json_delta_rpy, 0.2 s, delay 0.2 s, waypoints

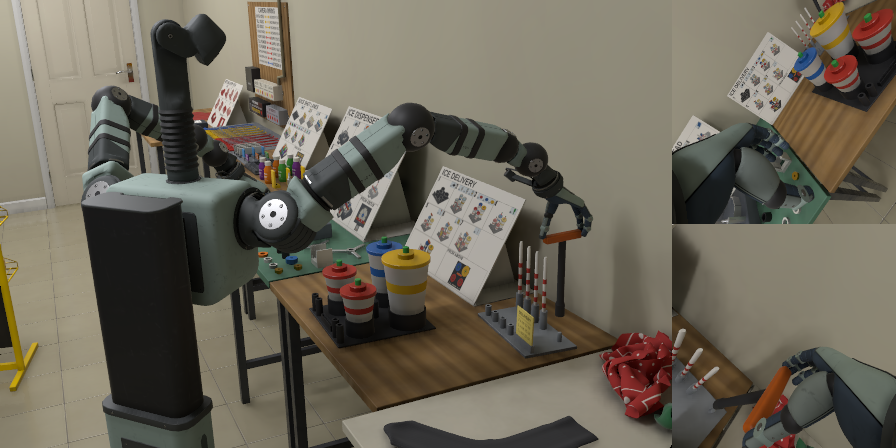R 498 -663 270, 0 0 -100, 68 -73 0, 81, tips 13 -13 102, 17 83 105, 3 84 105, -10 74 102. L 534 140 228, 2 1 -100, -64 77 -1, 54, tips 13 -6 104, 18 -72 106, 3 -73 105, -10 -73 102. Base. Camera -1095 -905 813, 85 42 -31, 43 -90 -5

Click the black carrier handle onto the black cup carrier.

{"right": {"position": {"x": -7.1, "y": 107.5, "z": 80.0}, "rotation": {"roll": -0.2, "pitch": 0.1, "yaw": 21.4}, "grip": 0.87, "thumb": {"thumb_x": 0.5, "thumb_y": 36.4, "thumb_z": 2.5}, "index": {"index_x": -0.4, "index_y": -24.6, "index_z": 0.3}, "middle": {"middle_x": 0.3, "middle_y": -15.0, "middle_z": -0.5}, "ring": {"ring_x": 0.0, "ring_y": -0.2, "ring_z": 0.0}}, "left": {"position": {"x": -0.2, "y": 0.2, "z": 0.1}, "thumb": {"thumb_x": 0.1, "thumb_y": 0.0, "thumb_z": 0.0}, "index": {"index_x": 0.1, "index_y": -0.4, "index_z": 0.0}, "middle": {"middle_x": 0.0, "middle_y": -0.2, "middle_z": 0.0}, "ring": {"ring_x": 0.0, "ring_y": 0.6, "ring_z": 0.0}}, "base": {"forward": 0.0, "left": -0.1, "turn_left": 0.0}}
